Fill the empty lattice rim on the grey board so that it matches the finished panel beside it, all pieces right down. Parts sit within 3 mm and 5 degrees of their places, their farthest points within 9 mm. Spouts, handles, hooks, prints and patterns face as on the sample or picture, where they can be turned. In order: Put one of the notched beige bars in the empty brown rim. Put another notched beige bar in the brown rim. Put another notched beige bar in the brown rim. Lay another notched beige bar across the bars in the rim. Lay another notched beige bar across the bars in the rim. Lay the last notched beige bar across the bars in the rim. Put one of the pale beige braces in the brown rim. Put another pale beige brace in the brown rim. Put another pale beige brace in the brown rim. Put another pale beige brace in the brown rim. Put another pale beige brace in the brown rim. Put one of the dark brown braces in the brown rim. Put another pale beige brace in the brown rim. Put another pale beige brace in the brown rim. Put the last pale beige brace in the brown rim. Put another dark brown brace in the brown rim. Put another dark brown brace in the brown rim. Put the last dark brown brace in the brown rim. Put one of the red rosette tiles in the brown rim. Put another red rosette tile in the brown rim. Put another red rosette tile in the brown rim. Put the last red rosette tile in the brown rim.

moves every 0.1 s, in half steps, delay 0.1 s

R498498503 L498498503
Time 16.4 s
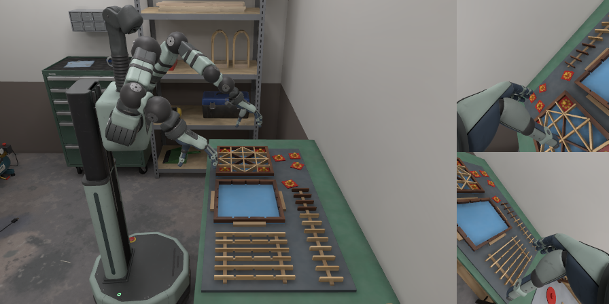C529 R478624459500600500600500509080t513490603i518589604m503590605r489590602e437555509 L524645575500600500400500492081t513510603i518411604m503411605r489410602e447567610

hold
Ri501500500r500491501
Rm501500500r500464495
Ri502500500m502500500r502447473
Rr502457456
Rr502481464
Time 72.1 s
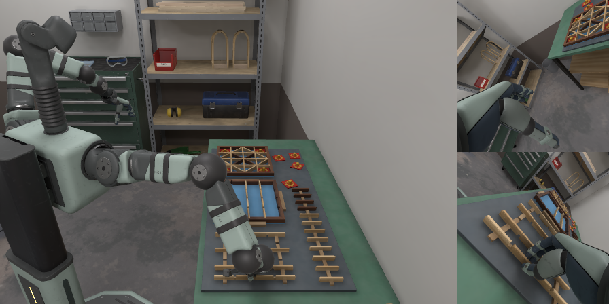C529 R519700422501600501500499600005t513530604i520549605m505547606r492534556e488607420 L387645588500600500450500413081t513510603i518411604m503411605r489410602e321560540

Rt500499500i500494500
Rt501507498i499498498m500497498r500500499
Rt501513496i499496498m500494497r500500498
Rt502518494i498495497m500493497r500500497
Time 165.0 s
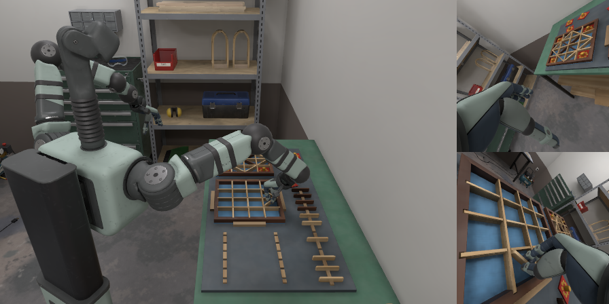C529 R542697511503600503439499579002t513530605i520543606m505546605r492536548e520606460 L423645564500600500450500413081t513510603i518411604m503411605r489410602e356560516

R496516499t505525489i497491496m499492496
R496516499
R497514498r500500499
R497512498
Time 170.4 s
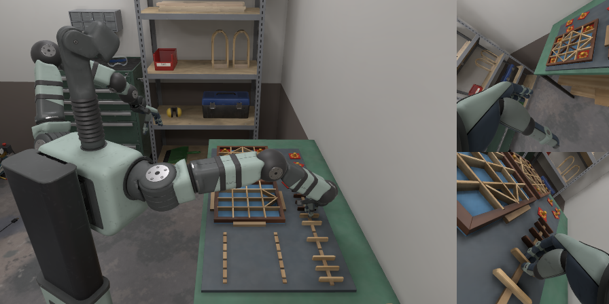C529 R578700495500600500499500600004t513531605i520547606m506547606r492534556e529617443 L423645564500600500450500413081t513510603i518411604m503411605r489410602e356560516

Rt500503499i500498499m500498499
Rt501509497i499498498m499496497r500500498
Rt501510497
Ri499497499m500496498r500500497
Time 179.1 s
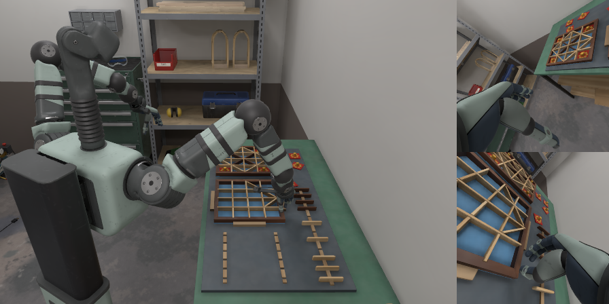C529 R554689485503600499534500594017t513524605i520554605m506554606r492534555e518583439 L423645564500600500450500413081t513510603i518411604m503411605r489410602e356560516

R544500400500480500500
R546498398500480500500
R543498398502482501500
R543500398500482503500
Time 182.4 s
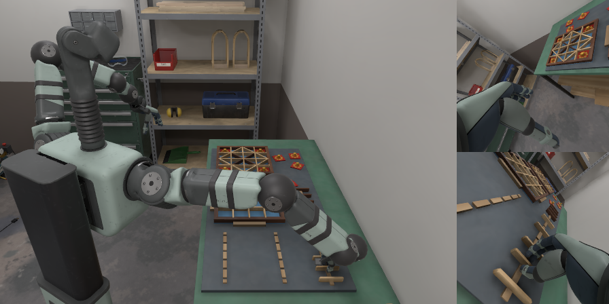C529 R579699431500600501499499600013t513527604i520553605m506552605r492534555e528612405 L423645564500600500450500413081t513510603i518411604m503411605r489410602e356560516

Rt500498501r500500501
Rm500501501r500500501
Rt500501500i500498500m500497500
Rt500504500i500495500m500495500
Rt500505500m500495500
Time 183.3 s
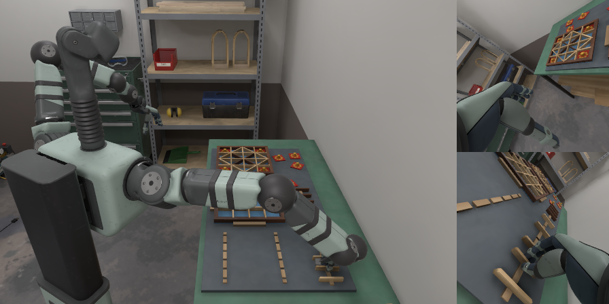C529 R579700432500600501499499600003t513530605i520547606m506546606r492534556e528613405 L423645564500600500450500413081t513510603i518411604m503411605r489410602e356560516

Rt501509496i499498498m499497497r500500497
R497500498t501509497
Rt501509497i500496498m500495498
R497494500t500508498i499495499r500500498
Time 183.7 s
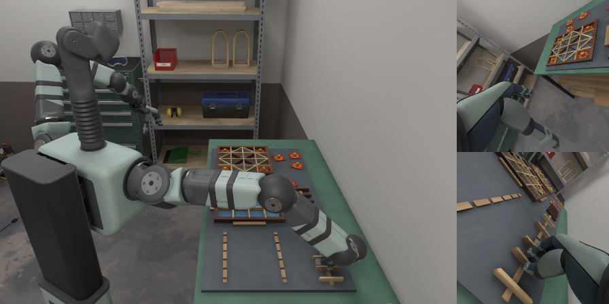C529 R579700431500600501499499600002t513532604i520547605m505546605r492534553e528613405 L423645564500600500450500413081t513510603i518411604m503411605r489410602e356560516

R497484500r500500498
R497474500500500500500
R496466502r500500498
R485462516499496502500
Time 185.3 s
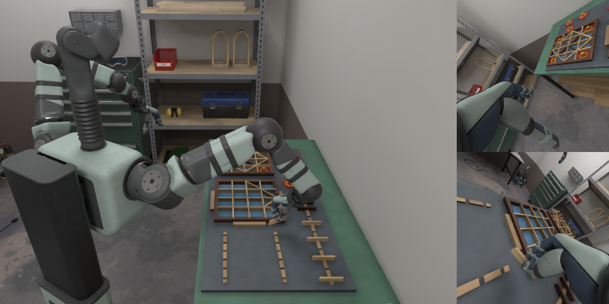C529 R543688476493600498447499585002t513531605i519546606m506546605r492535548e523592440 L423645564500600500450500413081t513510603i518411604m503411605r489410602e356560516

R435504578502472504500
R450508563500478503500
R466512542500486503500
R480512522502492501500
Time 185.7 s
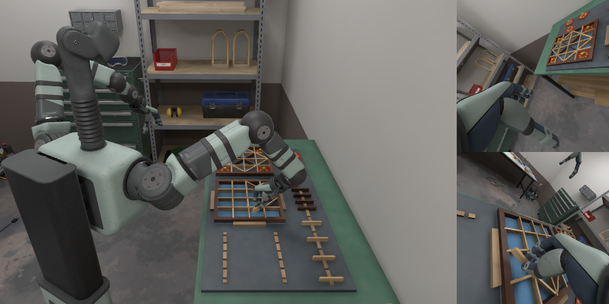C529 R529690493491600496431497573002t513531605i519546606m506546605r492535548e519593453 L422645564500600500450500413081t513510603i518411604m503411605r489410602e356560516

R489512507
R497506500
R498502499
hold
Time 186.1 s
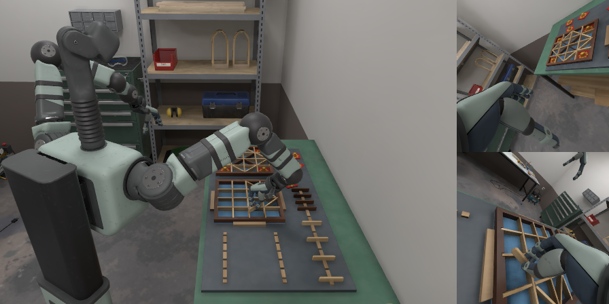C529 R527692496491599496429496570002t513531605i519546606m506546605r492535548e519595455 L423645564500600500450500413081t513510603i518411604m503411605r489410602e356560516

hold
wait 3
R500498497
hold
hold
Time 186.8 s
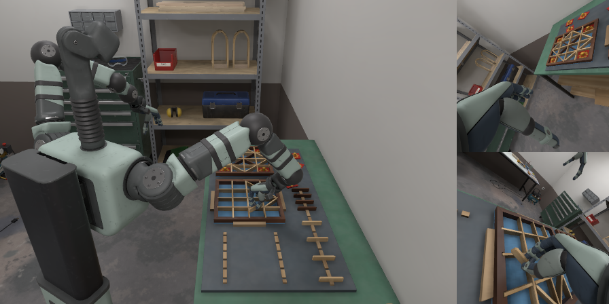C529 R527693496491599496429496570002t513531605i519546606m506546605r492535548e519595455 L423645564500600500450500413081t513510603i518411604m503411605r489410602e356560516

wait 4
R501502496497494498500
R503506493493490497500
R502510494494492498500
R500510497
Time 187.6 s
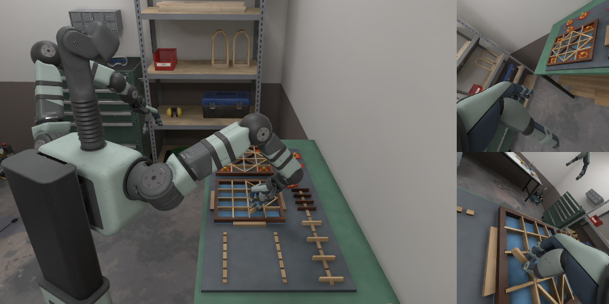C529 R528694495492599492426499567002t513531605i519546606m506546605r492535548e519597457 L423645564500600500450500413081t513510603i518411604m503411605r489410602e356560516

R500508500
R500502503501500498500
R499502502506500492500
R497504498511500486500
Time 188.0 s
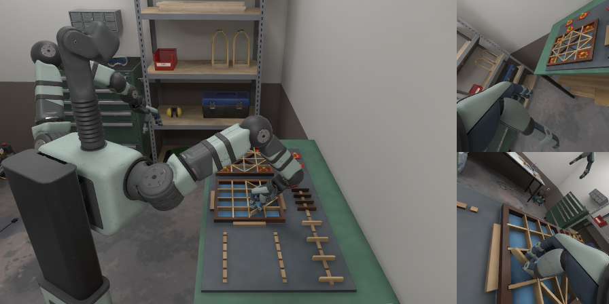C529 R528695496493599492425499566002t513531605i519546606m506546605r492535548e519598457 L423645564500600500450500413081t513510603i518411604m503411605r489410602e356560516

R494508495514500486500
R492510494514500486500
hold
R497502498502500497500
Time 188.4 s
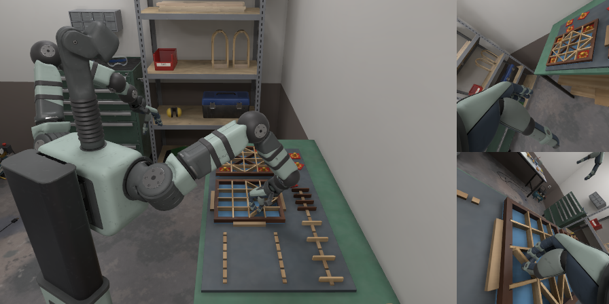C529 R528697495503600503425501566002t512531605i519546605m506545605r492535548e517595459 L422645564500600500450500413081t513510603i518411604m503411605r489410602e356560516

hold
hold
Rt501509497i500497499m499497499
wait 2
R498506499t502515495i499495498m500494498
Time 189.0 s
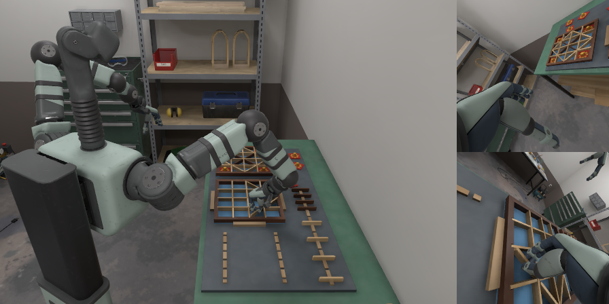C529 R528697495504600503425501566002t512531605i520546605m505545606r492535548e517595459 L423645564500600500450500413081t513510603i518411604m503411605r489410602e356560516

R498512499t503522491i498491497m500491496
R497514498t503523490i498490496m499490495
R497514498502500501500r500501499
R498512499
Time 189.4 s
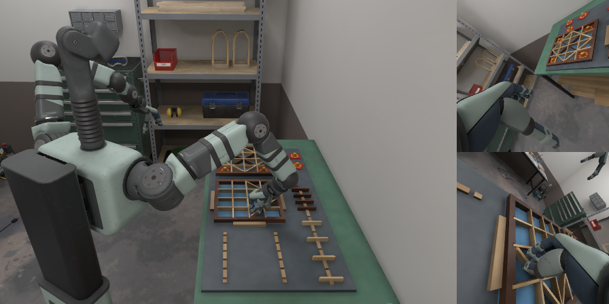C529 R528699495504600503425501566001t513532605i520545605m505545606r492536548e518597459 L422645564500600500450500413081t513510603i518411604m503411605r489410602e356560516

R498510499
hold
R498510499
hold
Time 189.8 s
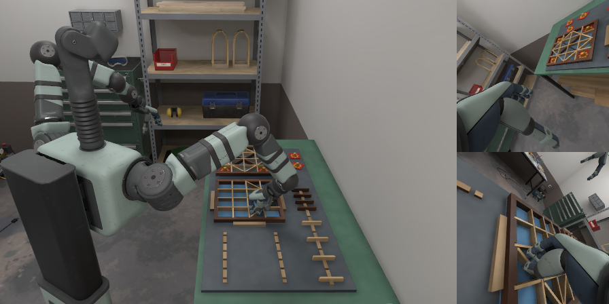C529 R528700495503600504425500566000t512532605i520545605m504545605r492536547e518597459 L422645564500600500450500413081t513510603i518411604m503411605r489410602e356560516

hold
R498506499t502517493i498493497m500493497
R498504499t501506498i499498499m500498499
Rt500499500i500501500m500501500
hold
R498500499i500501500m500501500
R498494499t500499500i500501500m500501500
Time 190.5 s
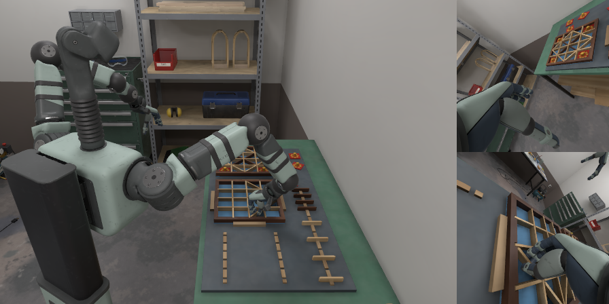C529 R528700495503600504425500566004t512530605i520546605m504546606r492536547e518597459 L423645564500600500450500413081t513510603i518411604m503411605r489410602e356560516

R498486499t500497500i500503500m500503500
R498474499t500494500i500507500m500507500r500499502
R501464498500502500500t500496500i500506500m501506500r500499504
R508460496500506500500t500501500i500501500m501501500r500499504
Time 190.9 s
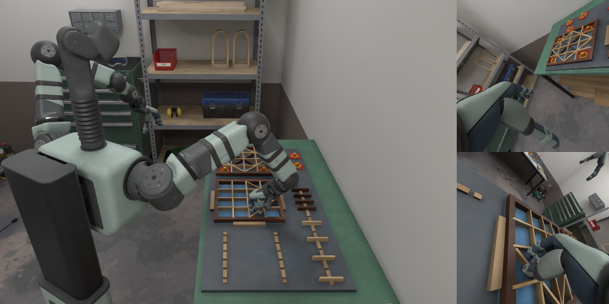C529 R528698495503600504425500566010t512527605i520550605m504549606r492536548e517595458 L423645564500600500450500413081t513510603i518411604m503411605r489410602e356560516

R533462491500516500500t500499500i500502500m501502500r500499505
R558472485499528502500r500499504
R571484482500534503500r500499503
R575494480500536503500r500499502
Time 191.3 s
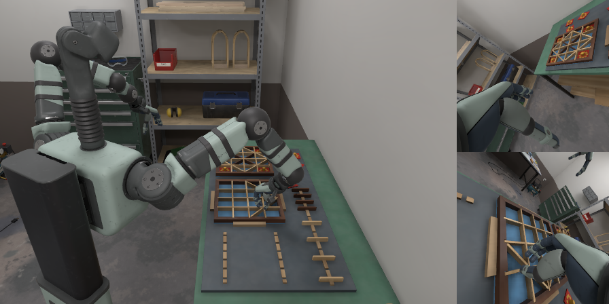C529 R535690494503600503434500575015t512525605i520554605m505553606r492535553e518591453 L422645564500600500450500413081t513510603i518411604m503411605r489410602e356560516

R575498480499536502500
R575500480499538502500
R573500482499538502500
R575500480499536502500
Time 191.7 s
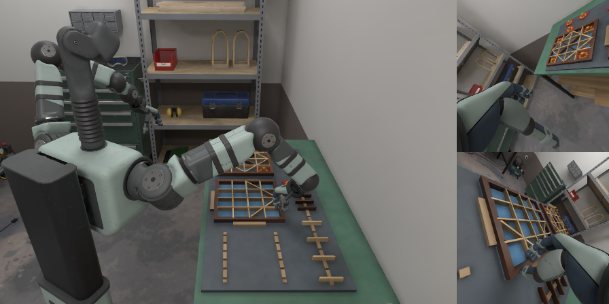C529 R551690490502600502456499590017t512524605i520554605m505554606r492534555e523595444 L423645564500600500450500413081t513510603i518411604m503411605r489410602e356560516

R575498480499536502500
R573500482499536502500
R567504484498534499500
R557510484498528499500
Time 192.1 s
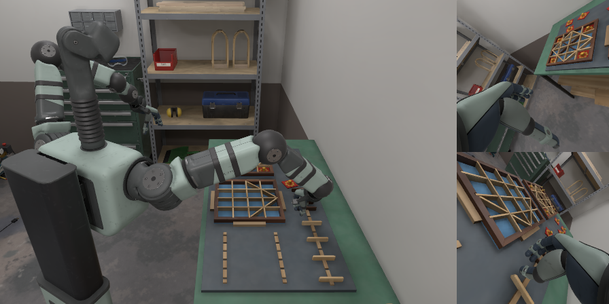C529 R568690486500600501482499598017t512524605i520554605m505554606r492534555e527601437 L423645564500600500450500413081t513510603i518411604m503411605r489410602e356560516

R539514490500520500500
R523516493500512500500
R510514497500506500500
R501510498
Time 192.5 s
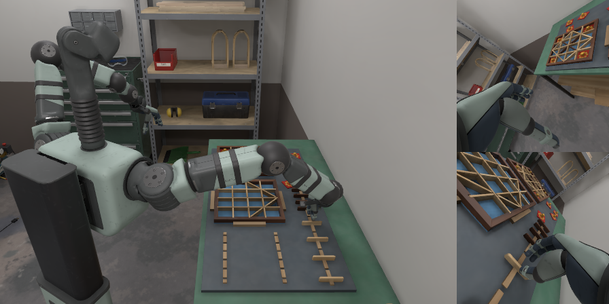C529 R578693484500600500498500600017t512524605i520554605m505554606r492534555e529608435 L423645564500600500450500413081t513510603i518411604m503411605r489410602e356560516

hold
hold
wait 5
R496496499
hold
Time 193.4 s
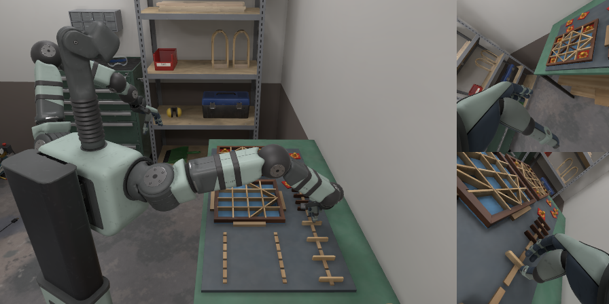C529 R578695484499600500499500600017t512524605i520554605m505554606r492534555e529609435 L423645564500600500450500413081t513510603i518411604m503411605r489410602e356560516

hold
hold
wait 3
R497508500
R497516500
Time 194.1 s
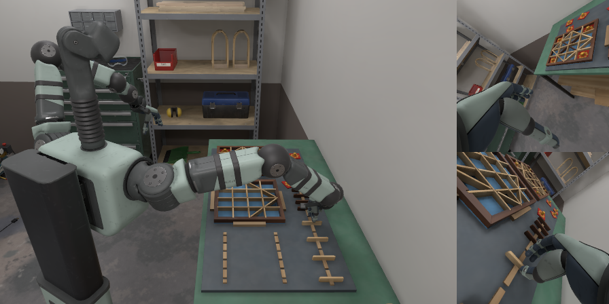C529 R578695484500600500499500600017t512524605i520554605m505554606r492534555e529609435 L423645564500600500450500413081t513510603i518411604m503411605r489410602e356560516

R497520500500500497500
R496518499t501502500i500498500m500498500
R496514499t501505499m500498499
R498508499t501509498i499496499m500496498r500500498
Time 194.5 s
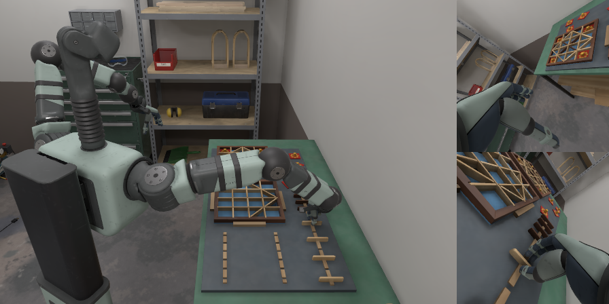C529 R578699484500600500499500600015t512525605i520553605m505553606r492534555e530612436 L423645564500600500450500413081t513510603i518411604m503411605r489410602e356560516

Rt500501500i500499500m500499500r500501500
R496500499t500498500r500500501
Rt500498501i500500501
Rt500503500i500496500m500496500
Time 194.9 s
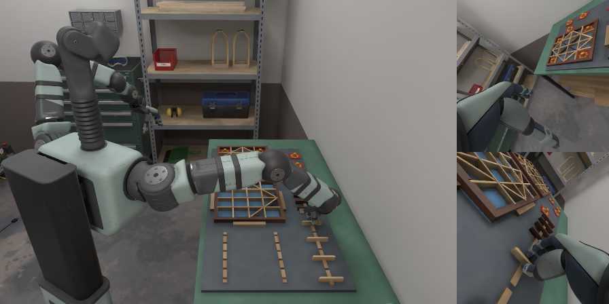C529 R578700484501600500499500600010t513529604i520551605m505552605r492534555e530613436 L423645564500600500450500413081t513510603i518411604m503411605r489410602e356560516

Ri500495500m500495500
Rt500504500i500494500m500495500
Rt500504500i500495500m500495500
Rt500499500m500499500
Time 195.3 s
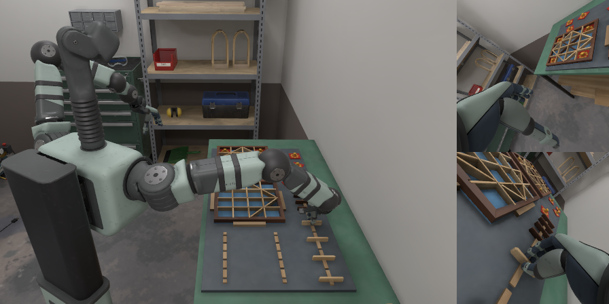C529 R578700485501600500499500600004t513531605i520547606m505547606r492534556e530613436 L423645564500600500450500413081t513510603i518411604m503411605r489410602e356560516

Rt500505498i500498498m500498498r500500499
Rt501508497i499497498m500497498r500500497
hold
hold
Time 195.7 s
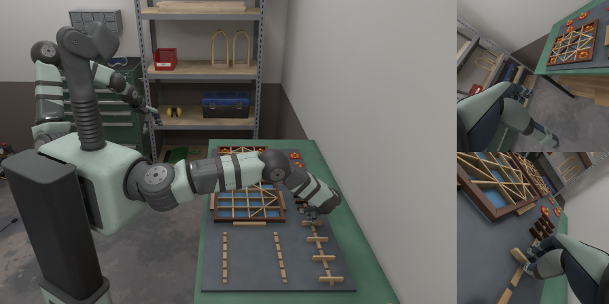C529 R578700484501600500499500600002t513531604i520546605m505546605r492534554e530613436 L423645564500600500450500413081t513510603i518411604m503411605r489410602e356560516

R497498500i499496499r500500498
R497490500r500500498
R498480499
R496472499r500500498
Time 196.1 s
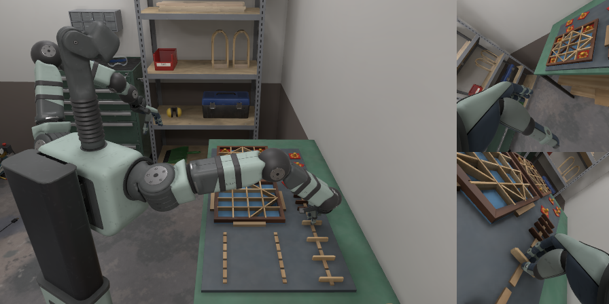C529 R578699484500600500499500600002t513531604i520546605m505546605r492534551e530613436 L423645564500600500450500413081t513510603i518411604m503411605r489410602e356560516

R493468502
R479460517502494501500
R459458532500488503500r500501499
R439466551500480503500
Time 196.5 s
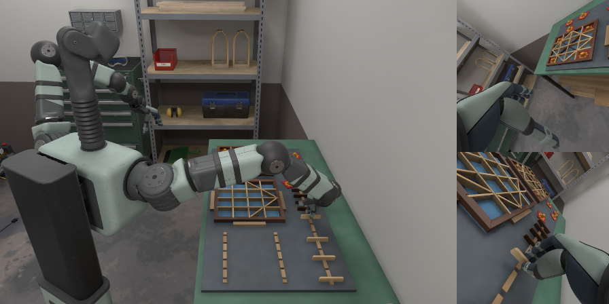C529 R574691488500600500495500600002t513531604i520546605m505546605r492534550e528605437 L423645564500600500450500413081t513510603i518411604m503411605r489410602e356560516

R426480564499476504500
R418492570499472504500r500501499
R415496571500472503500
R415498571500472503500
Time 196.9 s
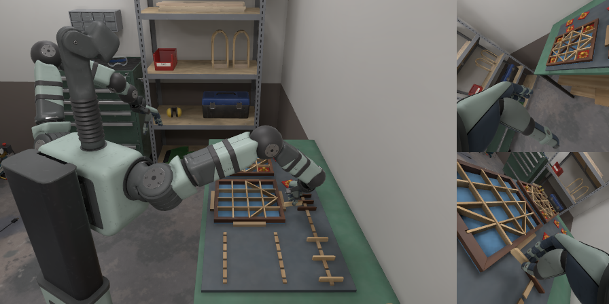C529 R560689500497600499478500597002t513531604i520546605m505546605r492535549e525600445 L423645564500600500450500413081t513510603i518411604m503411605r489410602e356560516

R417496569501472506500
R415498571501472506500
R415498571500472503500
R418498570500472503500
